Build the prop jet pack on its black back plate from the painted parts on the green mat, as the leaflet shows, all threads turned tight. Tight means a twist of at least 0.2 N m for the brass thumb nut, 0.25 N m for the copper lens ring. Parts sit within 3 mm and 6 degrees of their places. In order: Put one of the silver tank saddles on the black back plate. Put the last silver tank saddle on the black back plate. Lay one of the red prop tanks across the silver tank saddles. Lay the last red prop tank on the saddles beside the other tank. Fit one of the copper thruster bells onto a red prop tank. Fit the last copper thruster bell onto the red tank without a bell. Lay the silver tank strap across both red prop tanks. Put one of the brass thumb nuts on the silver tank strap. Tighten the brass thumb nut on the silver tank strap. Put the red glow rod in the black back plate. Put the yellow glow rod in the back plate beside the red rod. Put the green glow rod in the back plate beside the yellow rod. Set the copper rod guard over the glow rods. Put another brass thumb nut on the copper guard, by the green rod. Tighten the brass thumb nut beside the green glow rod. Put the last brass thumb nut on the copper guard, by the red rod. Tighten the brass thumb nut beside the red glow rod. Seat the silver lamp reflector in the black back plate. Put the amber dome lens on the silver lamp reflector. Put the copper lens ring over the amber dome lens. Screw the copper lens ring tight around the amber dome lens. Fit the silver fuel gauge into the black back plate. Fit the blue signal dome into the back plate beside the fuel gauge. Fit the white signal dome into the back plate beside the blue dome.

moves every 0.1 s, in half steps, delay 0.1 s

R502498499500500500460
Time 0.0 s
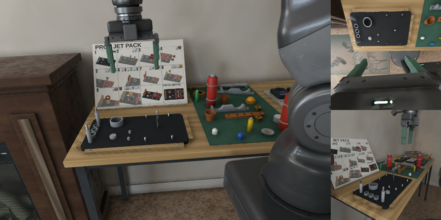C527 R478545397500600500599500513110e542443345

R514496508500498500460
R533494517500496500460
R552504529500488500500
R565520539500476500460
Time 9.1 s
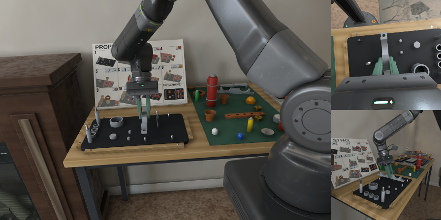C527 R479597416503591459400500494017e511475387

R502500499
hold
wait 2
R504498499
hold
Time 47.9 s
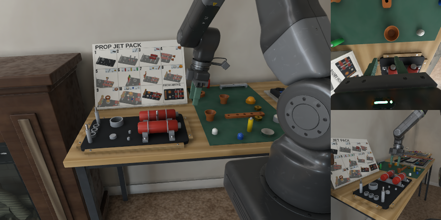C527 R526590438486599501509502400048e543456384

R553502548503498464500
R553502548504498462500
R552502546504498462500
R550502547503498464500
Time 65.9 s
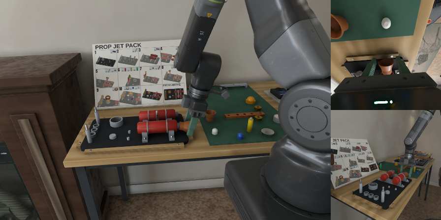C527 R517604409476597499506500400056e534458382

R502500499500500500500
R502500499500500500460
R502500499500500500490
R502500499500500500490
R502500499500500500490
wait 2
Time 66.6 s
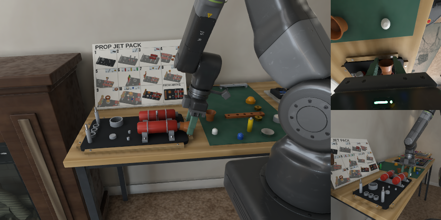C527 R517604409476597499506500400040e534458382

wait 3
R502496499501500491500
R504494499500500483500
R504492499500500478500
R504490499501500476500
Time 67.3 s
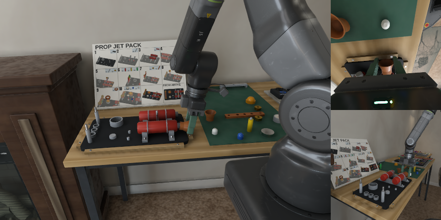C527 R517604409484599498505499400040e532458380

R502490499504498477500
R502492499503500480500
R500496500
R496498500
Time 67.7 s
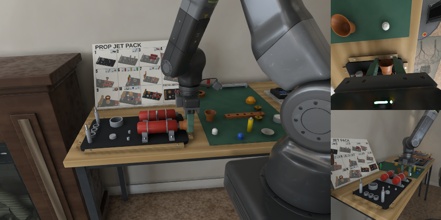C527 R518602409501600500506500400040e527458376

R496500500500500500500
R495500498
hold
hold
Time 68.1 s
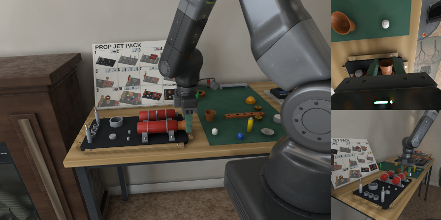C527 R516602409501600500505500400040e526458375

hold
R496498500
R491498499499498498500
R489498498
R485500500
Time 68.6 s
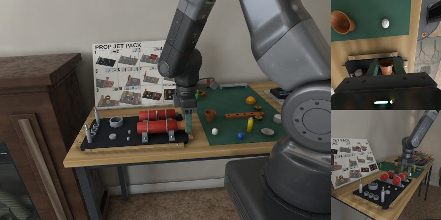C527 R516602409502600499506499400040e526458375

R483500500501500502500
R480500499
hold
hold
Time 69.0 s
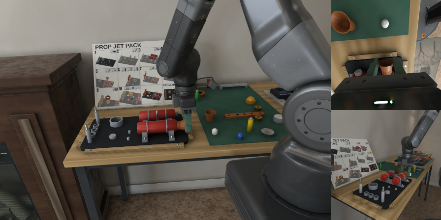C527 R516602409503600499505499400040e525458375

hold
R477502502
R475502503
R473500502
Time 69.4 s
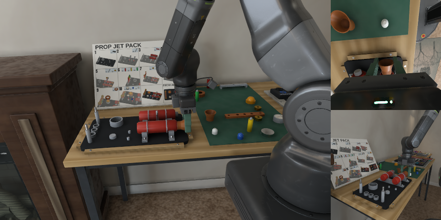C527 R516602408504600499506498400040e525458375

R473500502
hold
hold
hold
R489500504
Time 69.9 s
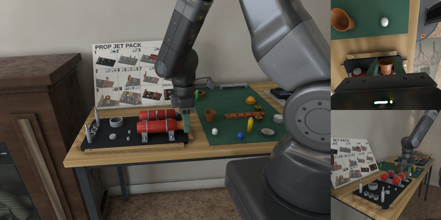C527 R515602408504600499506498400040e524459375

R499500503
R500500500
hold
hold
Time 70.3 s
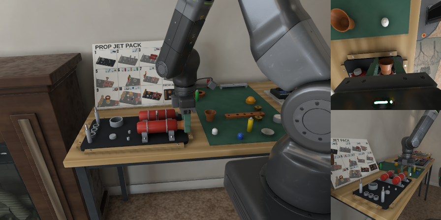C527 R515602409503600499506499400040e525458375

R502500499500500500500 B500500500
hold
R499498498
hold
hold
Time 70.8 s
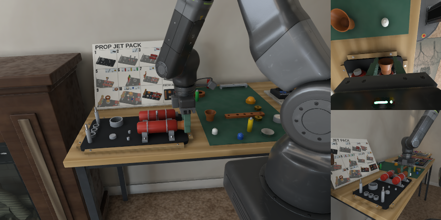C527 R515602408503600499506499400040e525458375

hold
R502498499500500500500
hold
hold
hold
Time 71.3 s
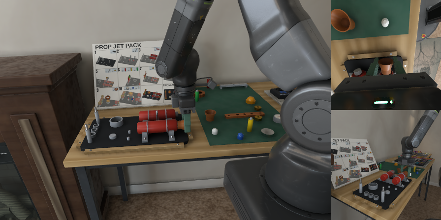C527 R515602409503600499506499400040e525458375

R501500497500500500513
hold
hold
hold
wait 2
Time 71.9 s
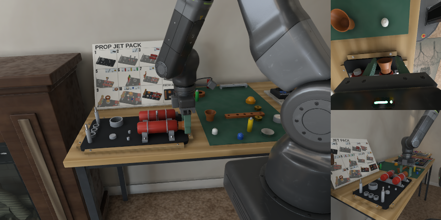C527 R515602408504600499506499400053e525458375

hold
R504500500501500502500
R508504503501500504500
R514508503501500504500
R517508500
R519508499501502502500
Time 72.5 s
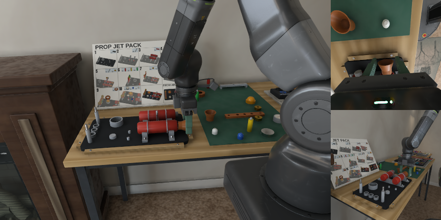C527 R517603409502600500506500400053e526459376

R522510500
R517506500501500502500
hold
hold
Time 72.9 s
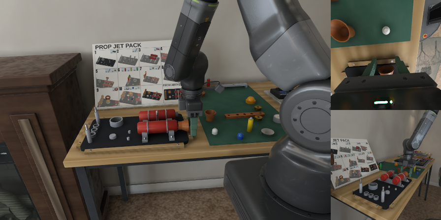C527 R520605409500600500505500400053e526459378

hold
R499500498500500500460
R502500499500500500460
R502500499500500500460
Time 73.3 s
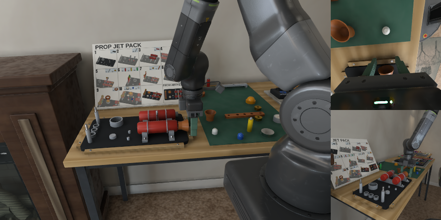C527 R520605409500600500505500400053e526459378

hold
R501498497500500500460
R502498499500500500479
hold
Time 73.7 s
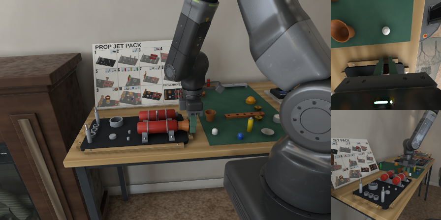C527 R520605409500600500505500400013e526459378

hold
hold
hold
R499500498
R495502498
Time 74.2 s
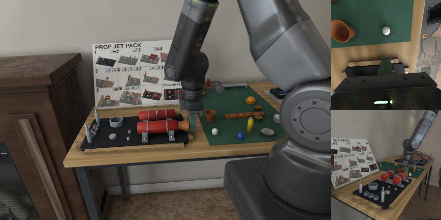C527 R521605409501600500505500400000e526459378

R493502498
R493498498
R491494499
R489496500
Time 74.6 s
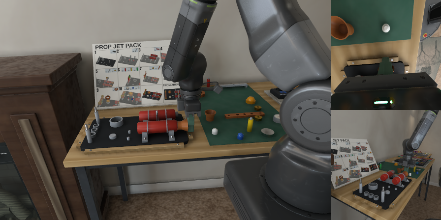C527 R519605409501600500505500400000e525460378

R487498501
R483500500
R479502502
R475502503
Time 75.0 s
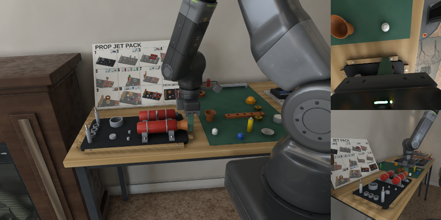C527 R518605409501600499505499400000e525459378

R473502502
hold
R474502504
hold
hold
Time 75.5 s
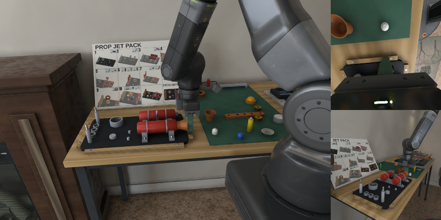C527 R518605409501600499505499400000e525460377

R486502503
R497500503
R505498502
R509498501
